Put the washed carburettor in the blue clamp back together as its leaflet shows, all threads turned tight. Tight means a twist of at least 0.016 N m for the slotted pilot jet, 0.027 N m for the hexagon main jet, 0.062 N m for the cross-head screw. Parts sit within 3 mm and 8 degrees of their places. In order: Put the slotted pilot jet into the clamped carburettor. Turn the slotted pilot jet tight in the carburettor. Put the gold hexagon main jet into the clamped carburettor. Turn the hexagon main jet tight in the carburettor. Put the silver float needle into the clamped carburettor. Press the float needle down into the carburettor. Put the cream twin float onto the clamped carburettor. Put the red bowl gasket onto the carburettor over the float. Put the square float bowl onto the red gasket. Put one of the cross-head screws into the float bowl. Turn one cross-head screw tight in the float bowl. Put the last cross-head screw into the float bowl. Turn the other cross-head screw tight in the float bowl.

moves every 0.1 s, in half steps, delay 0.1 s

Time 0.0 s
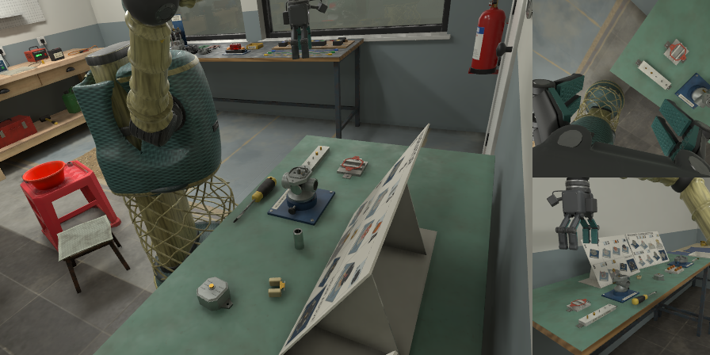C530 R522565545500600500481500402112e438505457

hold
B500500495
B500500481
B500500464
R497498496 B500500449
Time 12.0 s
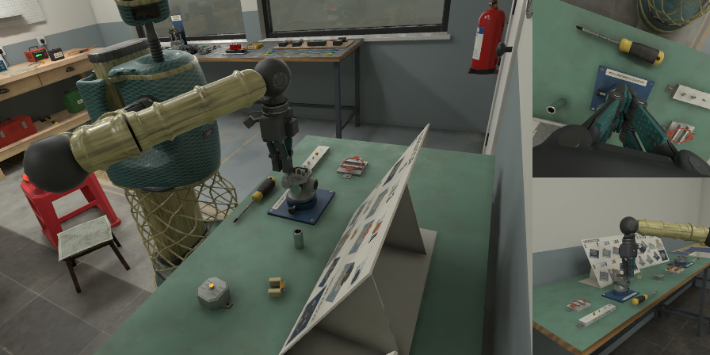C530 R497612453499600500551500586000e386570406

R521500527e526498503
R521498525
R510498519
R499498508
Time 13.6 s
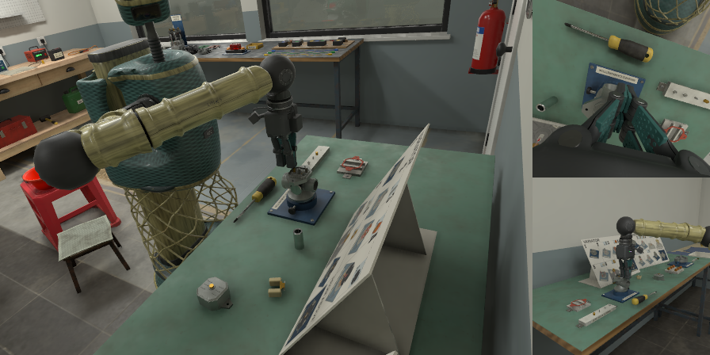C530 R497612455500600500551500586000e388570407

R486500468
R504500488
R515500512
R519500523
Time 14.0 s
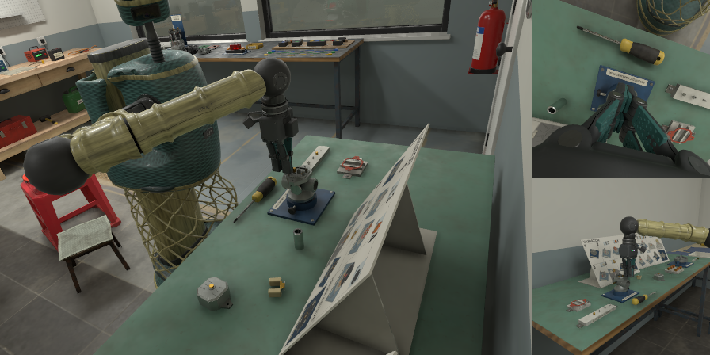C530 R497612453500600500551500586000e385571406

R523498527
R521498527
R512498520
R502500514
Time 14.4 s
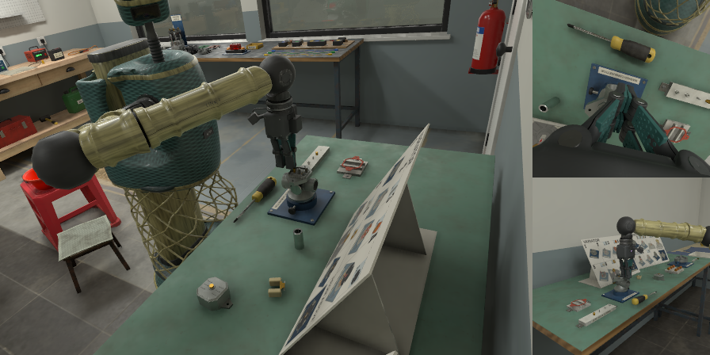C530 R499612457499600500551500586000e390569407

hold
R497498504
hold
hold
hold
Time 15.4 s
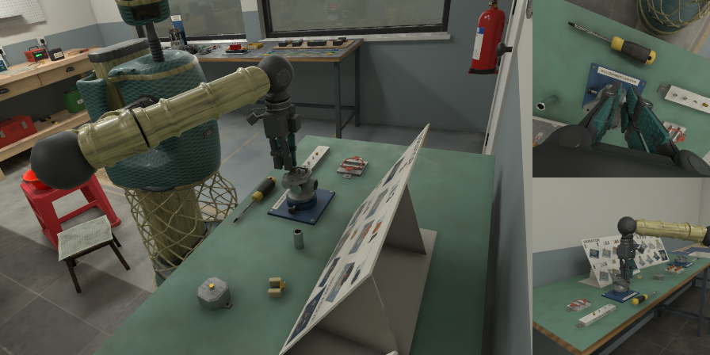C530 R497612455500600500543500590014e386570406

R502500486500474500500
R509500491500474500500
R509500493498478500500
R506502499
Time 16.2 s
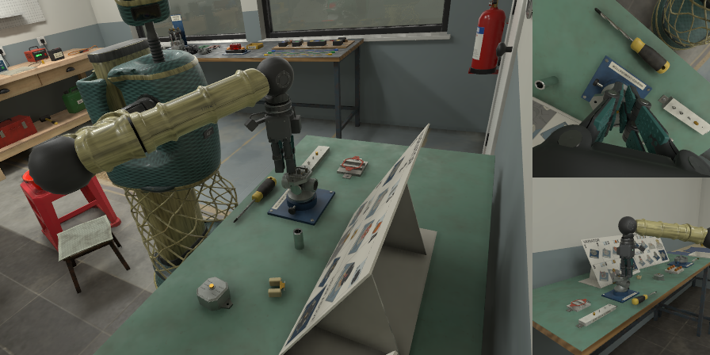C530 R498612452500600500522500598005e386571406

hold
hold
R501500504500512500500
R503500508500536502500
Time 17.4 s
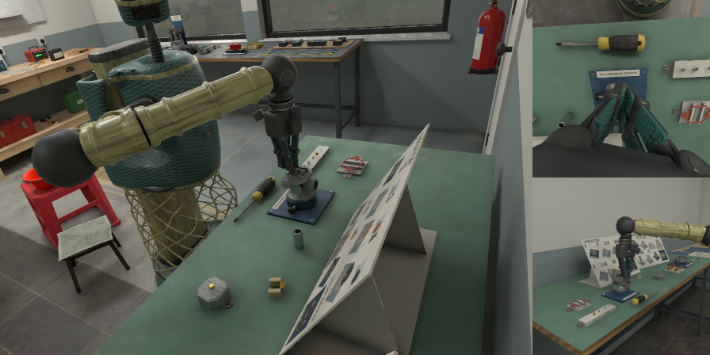C530 R500612455500600500577500564005e389568407

R500500502500500500510
R500500502500502500508
hold
hold
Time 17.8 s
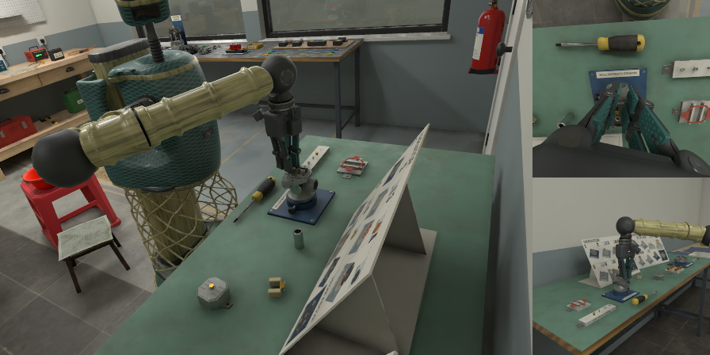C530 R500612455500600500577500563014e389568407

hold
hold
R497498496500462500500
R491498491500426500500
R492498487502412500500e489520492
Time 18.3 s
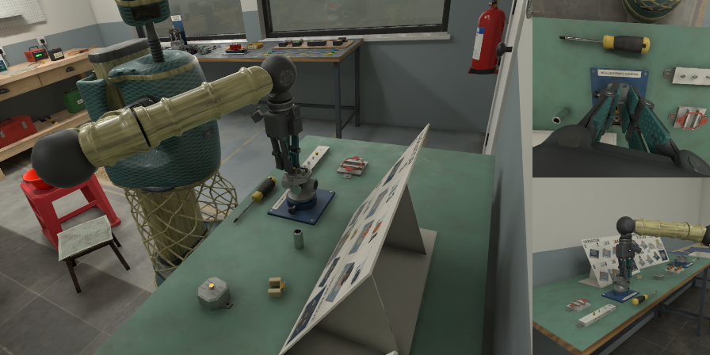C530 R499612454500600500558500582014e388569407

R494500487500418500500e493522493
R497500492500448500500
R498500498500482500486
hold
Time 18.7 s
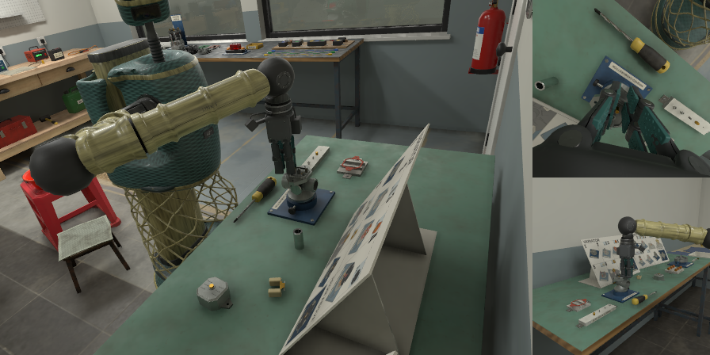C530 R498612452500600500521500598011e387572406

hold
hold
R500500502500504500500
R501500506500524500500
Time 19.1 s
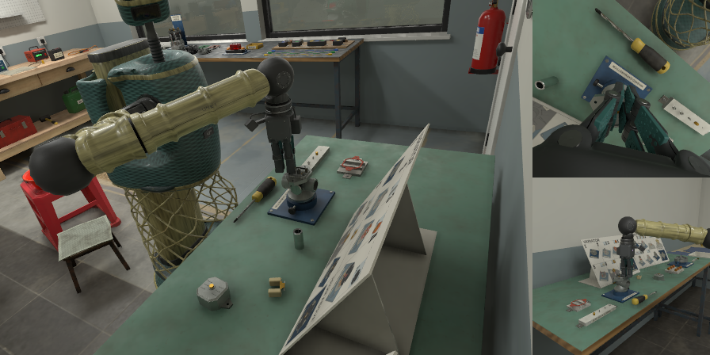C530 R498612452500600500525500597005e387572406

R503500510500546500500
R504500513500558500500
R506500513500560500500e508492503
R509498511500558500500e512494504
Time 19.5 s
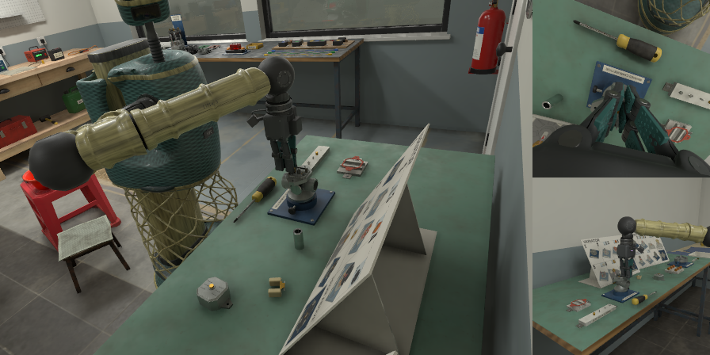C530 R499612454500600500558500581005e388569407

R509498509500554500500e510494503
R505500507500534500500
hold
hold
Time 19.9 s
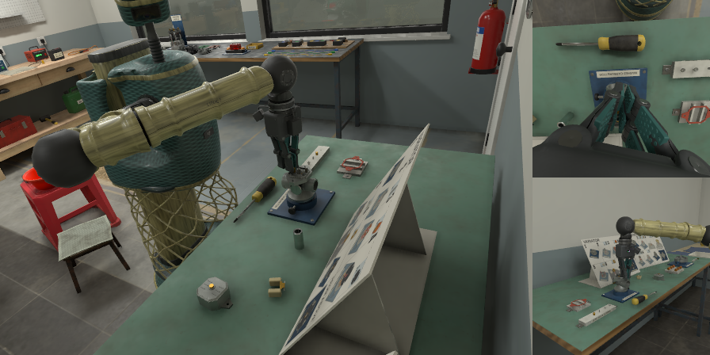C530 R500612455500600500577501564005e389568407

R500498502502500500510
R500498502500500500508
hold
hold
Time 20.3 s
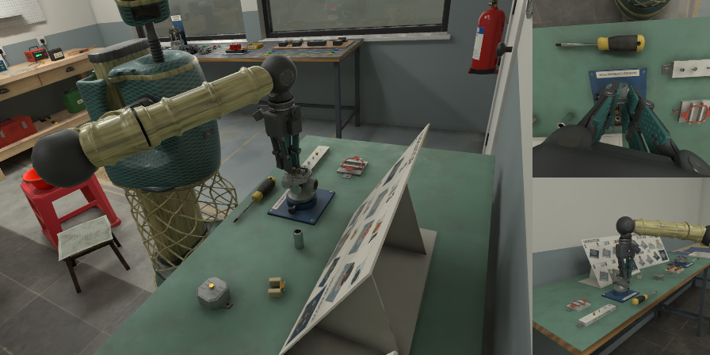C530 R500612455500600500577500564014e389568407

hold
hold
R502488502
R503478504500502500500
R508474517500508500500
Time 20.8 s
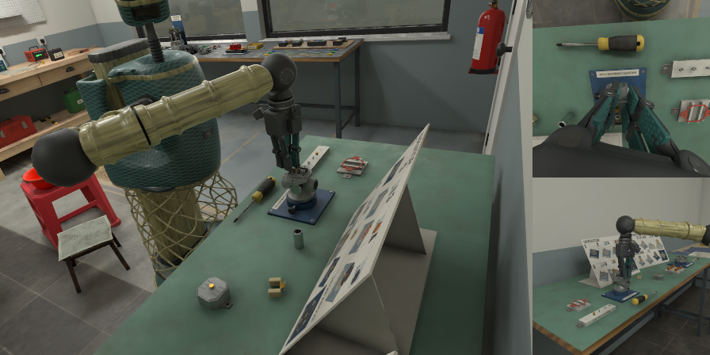C530 R500610455500600500577500563014e390567408

R518480535500516500505
R533490559500528500500e549478514
R542500580500538500500e566478519
R548510597500540500500e577472526
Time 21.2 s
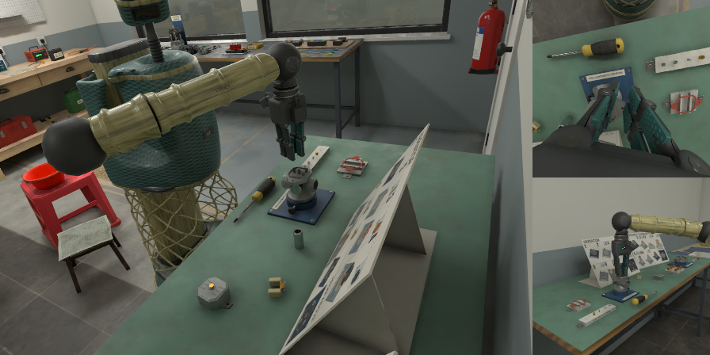C530 R506608467500600500588500547019e399562411

R547516605500540500500e584470533
R545522607500536500500e584476535
R541528606500530498500e582482537
R537530606500526498500e582484539
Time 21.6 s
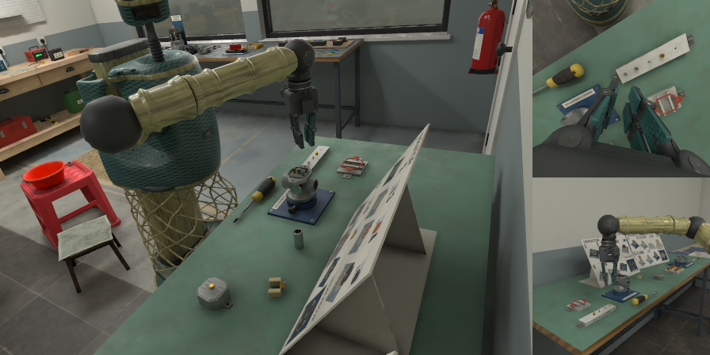C530 R517613493500600499598500519019e418557419

R535530605502526498500e581484543
R533530599502524500500e577486544
R531532589500522500500e571492544
R522540563500516498500e553504529
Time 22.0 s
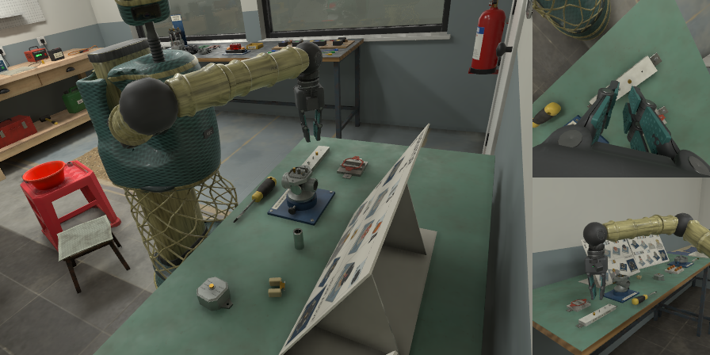C530 R523620513499600499600501502019e435553428

R511546536500508498500e532514514
R504540515502504498500
R501530504
R500514500
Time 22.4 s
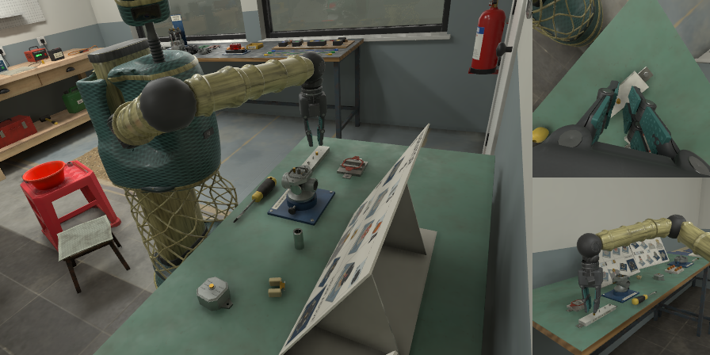C530 R525628516500600500600500499019e440556430

hold
hold
hold
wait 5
R500512500
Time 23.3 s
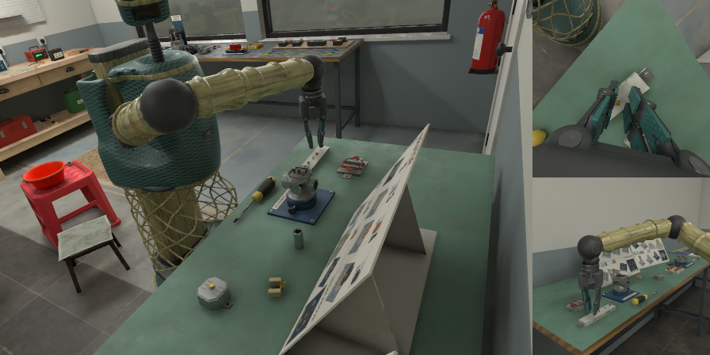C530 R524628516500600500600500499019e440556430

R500524498
R500528498
R500524500e504514497
R500514502e506512499
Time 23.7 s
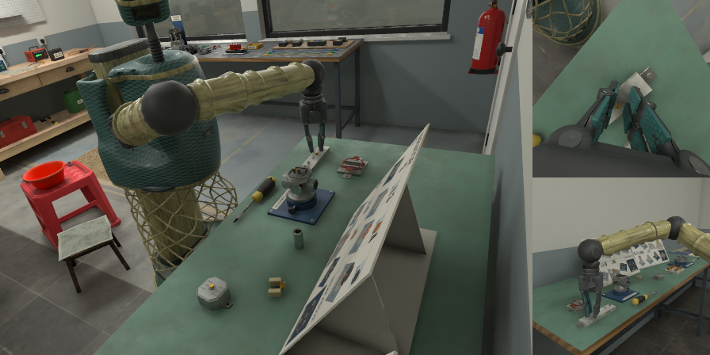C530 R524633516500600500600500499019e440559430

hold
hold
R500498500500500500488
hold
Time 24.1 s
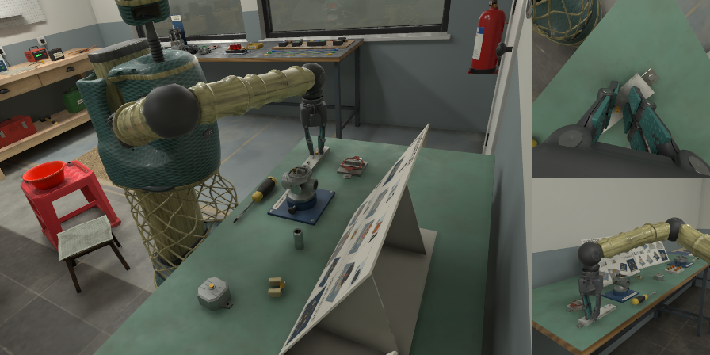C530 R524634516500600500600500499016e441559429

R500500500
hold
hold
R500500500500500500497
hold
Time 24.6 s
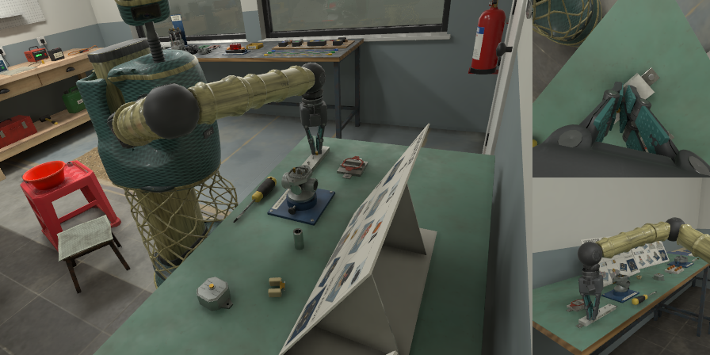C530 R524634516500600500600500499007e441559429

hold
R500488502
R500474500500498500500
R495456489500494500500
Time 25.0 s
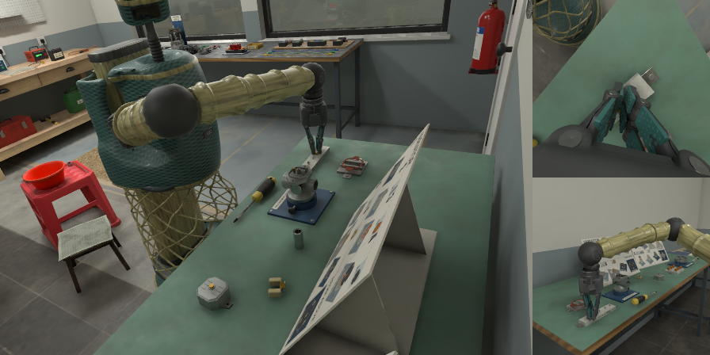C530 R524633516500600500600500499007e440558430

R489446476500488500500e471486488
R480446451500474500500e455498474
R471452426500462502500e436506461
R464450408500454502500e421508455
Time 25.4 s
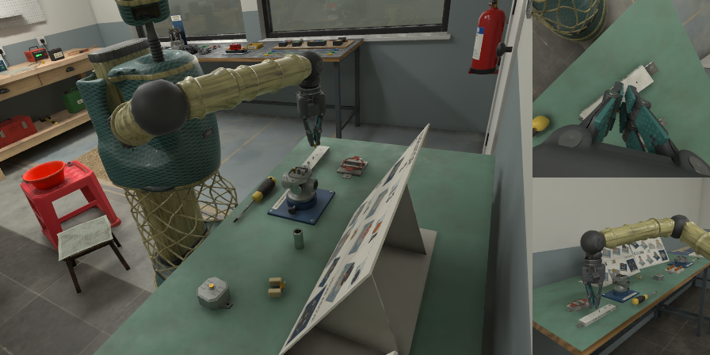C530 R521621505500600500598500518007e430556424

R462448402500450500500e417510457
R463446398500448500500e417514459
R461448396498446500500e418516463
R460456390498436500500e418522465
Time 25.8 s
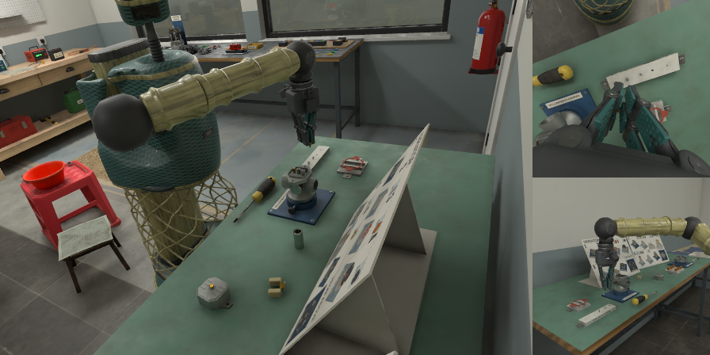C530 R513610486500600501587499549007e412559415

R458466388500428502500e422530468
R462480390500424502500e429532473
R467488397498422500500e436532478
R473496416498432500500e450528483
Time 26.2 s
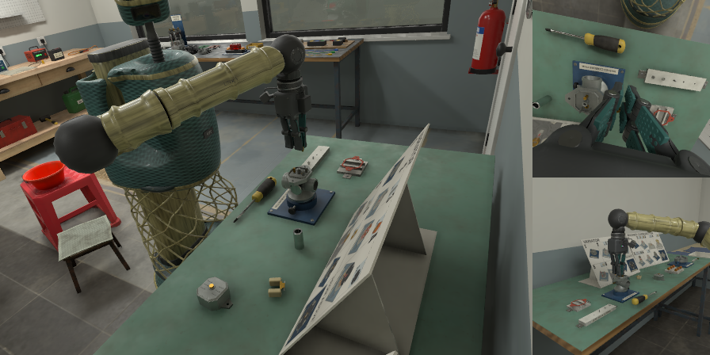C530 R505604462500600501549499587007e395566409

R480502437498448502500e465524487
R491512462498470502500e483514494
R496520485500486502500
R499514496
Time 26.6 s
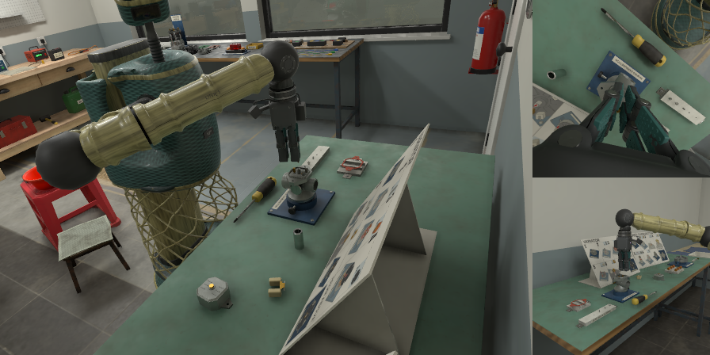C530 R501605450500600500518500598007e390570407

R500504500
hold
hold
hold
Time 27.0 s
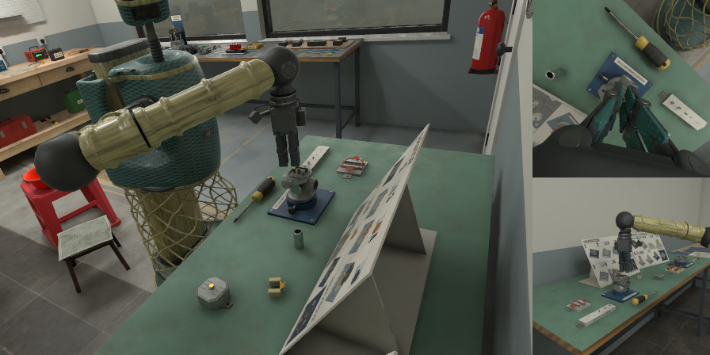C530 R501607450499600500517500598007e390570407

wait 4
R502506502498500498500
R502512502
R502514502500500500500
R502512500
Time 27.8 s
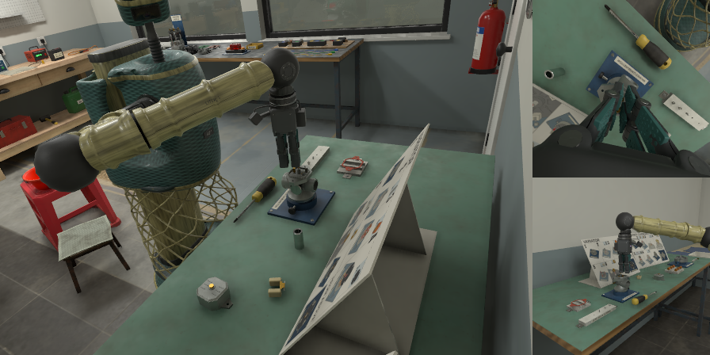C530 R501608450500600500517500598007e390571407

hold
hold
R501502504500516500500
R503502506500532500500
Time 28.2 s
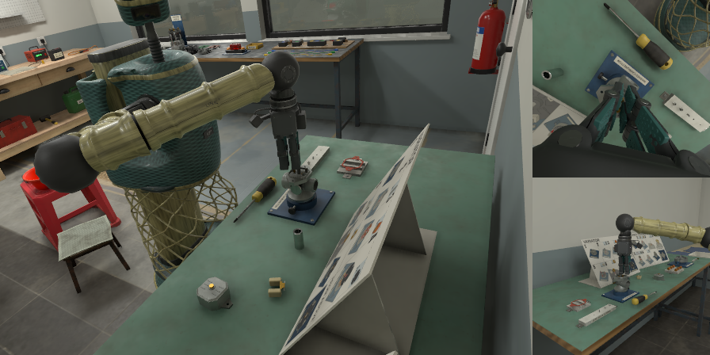C530 R501609450500600500519500598007e389571407

R503502508500538500500e504498501
R503502508500540500500e506500501
R505502507500540500500e506494503
R505502507502536500500
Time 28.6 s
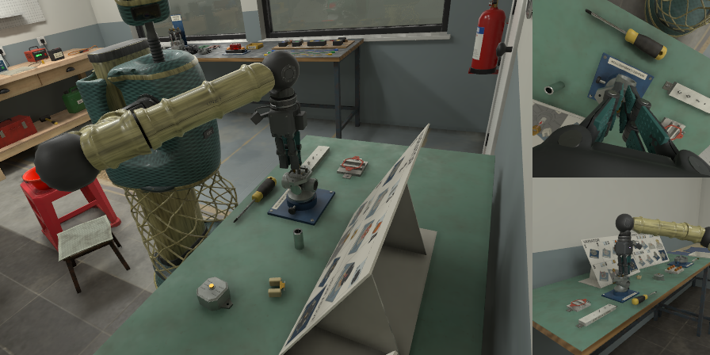C530 R502609451500600499546500589007e390570407

R503502504502522500500
R502502502500508500507
R496500503500498500500
R491496507500492500500
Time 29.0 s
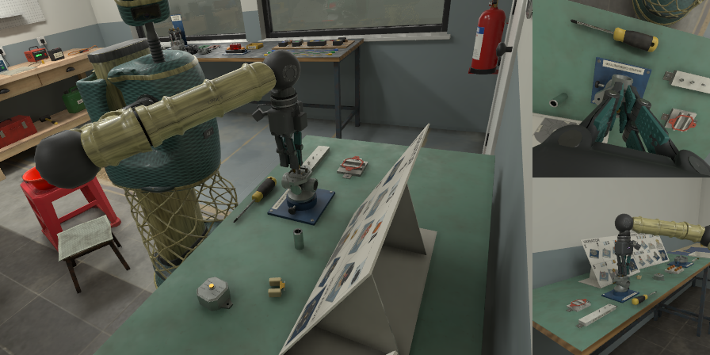C530 R502609452500600499557500582015e390569407

R485494504500488500500
R486498502500488500500
R488502498
R493504493500498500486
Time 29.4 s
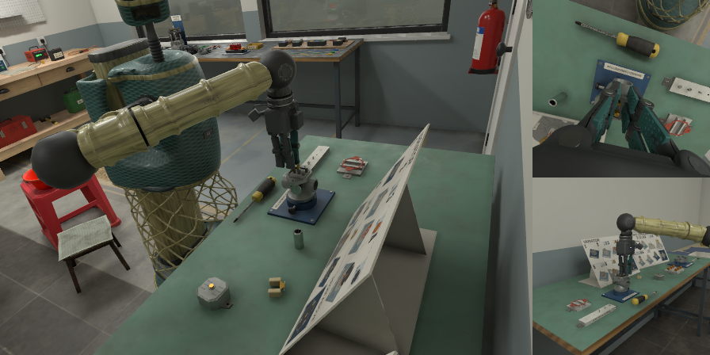C530 R499609452500600500551500586014e388569407

R495504489
R497504490e498510498
R505504493
R510502497
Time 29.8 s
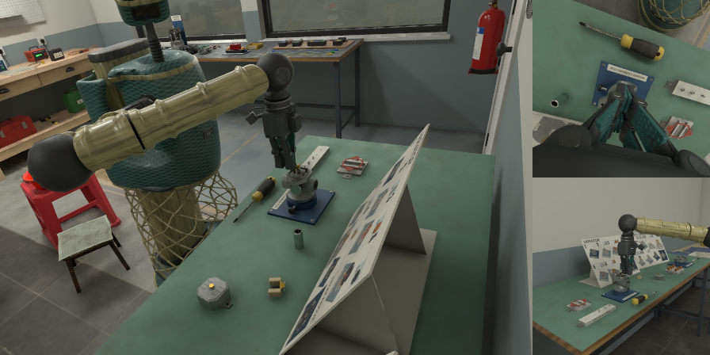C530 R498610450500600500550500586000e387571406

R515500510
R520500519
R523500525
R523500527
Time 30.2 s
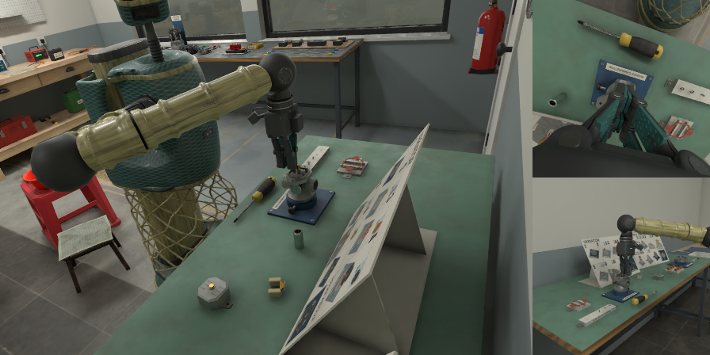C530 R500610452499600500550500586000e390569407

R513500522500500498500
R501500510
R484498484e479514493
R475498462
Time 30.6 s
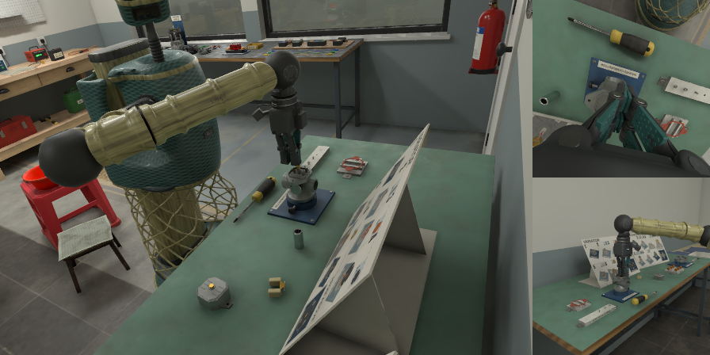C530 R501610455500600500550500586000e390570407

R486500468
R506500489
R517500510
R518500518
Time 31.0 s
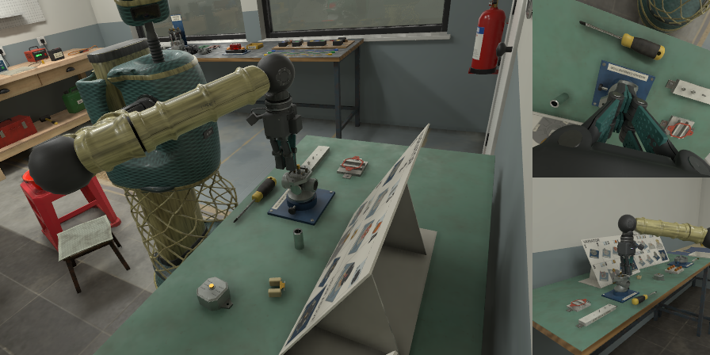C530 R499610450500600500550500586000e388571407

R523500525
R523500527
R513500522
R501498510
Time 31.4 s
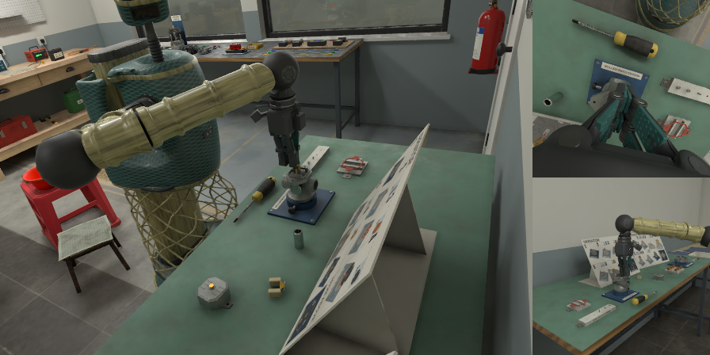C530 R502610455499600500551500586000e392569407

R484498484
R475498462e465516491
R488500468
R506502489
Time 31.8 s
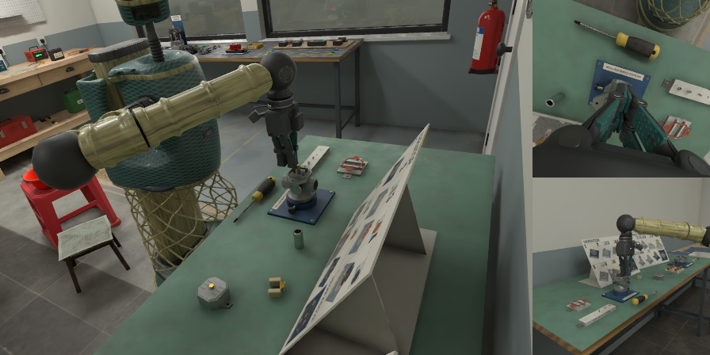C530 R498610451500600500551500586000e387571406

R517500510
R519500521
R523500525
R523500527
